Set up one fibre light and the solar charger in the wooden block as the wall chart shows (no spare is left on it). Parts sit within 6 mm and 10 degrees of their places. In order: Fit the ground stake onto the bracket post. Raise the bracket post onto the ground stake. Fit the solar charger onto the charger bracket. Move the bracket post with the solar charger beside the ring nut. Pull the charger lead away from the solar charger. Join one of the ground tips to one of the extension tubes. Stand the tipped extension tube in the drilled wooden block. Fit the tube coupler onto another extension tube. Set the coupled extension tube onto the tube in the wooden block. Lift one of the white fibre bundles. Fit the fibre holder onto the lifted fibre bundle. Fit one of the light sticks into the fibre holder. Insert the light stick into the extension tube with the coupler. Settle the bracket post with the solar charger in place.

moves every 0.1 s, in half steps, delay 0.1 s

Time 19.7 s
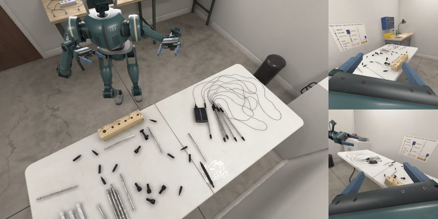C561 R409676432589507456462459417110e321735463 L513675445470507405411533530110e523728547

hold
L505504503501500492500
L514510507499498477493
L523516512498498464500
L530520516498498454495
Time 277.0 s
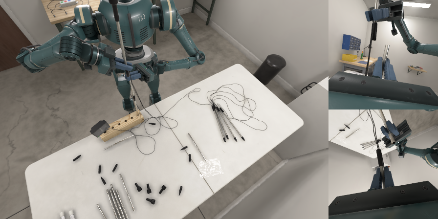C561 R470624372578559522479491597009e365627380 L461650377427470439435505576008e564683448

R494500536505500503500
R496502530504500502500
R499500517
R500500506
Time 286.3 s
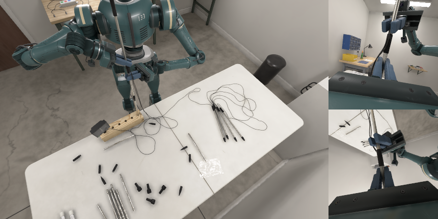C561 R468631381581557514479506598009e357631386 L461651377427471438435505575008e564683448

R502530496
R502518496502500506500
R502510496
R502504499501500502500
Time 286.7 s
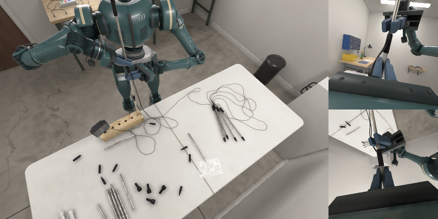C561 R468631381581557514479505598009e357630385 L461651377427470438435505575008e564683448

hold
R500504500 L500500500500500500500
hold
R500504500
hold
R500500500
R500496500501500502500
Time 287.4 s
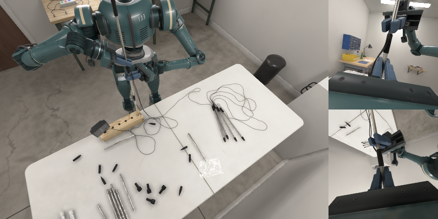C561 R468631380581558514479505598009e358630385 L461650377427470438435505576008e564683448

R500492500
R500492500
hold
hold
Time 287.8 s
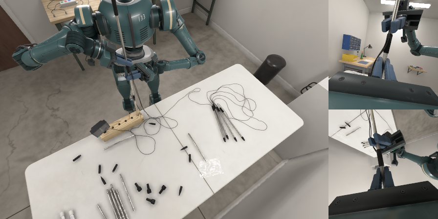C561 R468630380580558514479505598009e358630385 L461650377427470438435504575008e564683448

hold
hold
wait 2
R500514500501500502500
R499528498
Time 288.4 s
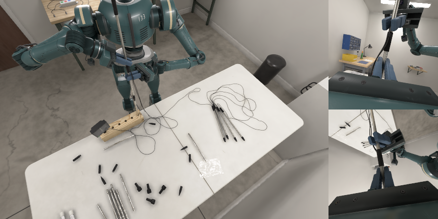C561 R468630380580558514479504598009e358630385 L461650377427470438435504576008e564683448

R500534500498500504500
R500536500495498507500
R500544497
R498552494502500506500
